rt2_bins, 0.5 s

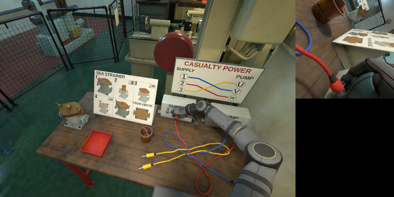R 600 136 59, 33 10 -94, -1 99 11, 12, tips 16 25 104, 18 50 105, 4 50 105. Base. Camera 17 179 754, 70 17 -70, 24 -97 0

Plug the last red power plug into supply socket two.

0 120 131 128 128 128 128 253 128 128 128 128 128 128 128 128 128 128 128 128
